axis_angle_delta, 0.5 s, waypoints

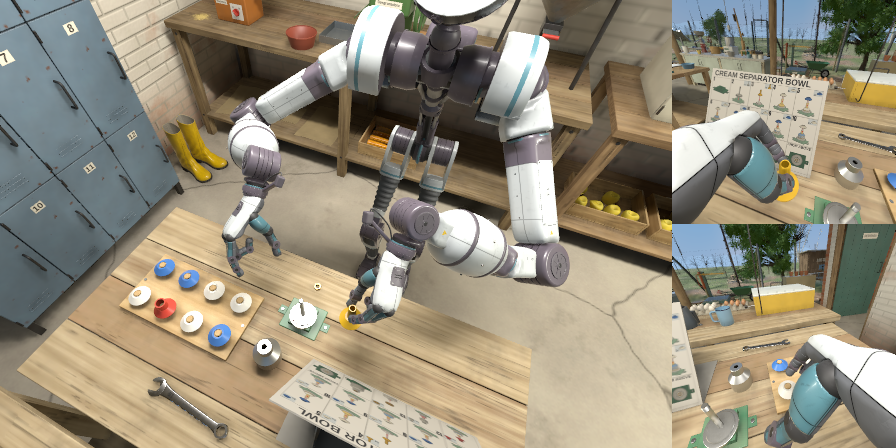R 678 -265 151, 29 48 -83, 85 -52 0, 59, tips 21 4 153, 21 111 155, 9 55 92. L 712 20 176, 28 -46 -84, -85 -52 0, 4, tips 22 -40 153, 24 -75 155, 9 -55 79. Base. Camera 1013 90 899, -56 -23 -79, -40 92 2

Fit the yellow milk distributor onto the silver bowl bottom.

right position: 0.0 0.0 0.0; rotation: 0.91 -0.13 0.39 0.1; gripper: 5.9; index: 0.0 0.0 0.0; middle: 0.0 0.0 0.0
left position: 0.8 -13.2 0.3; rotation: -0.04 -0.06 -1.00 6.2; gripper: 0.0; thumb: 0.1 -0.8 -0.2; index: 0.1 0.7 -0.2; middle: 0.0 0.0 0.0
base: 0.0 0.0 0.0
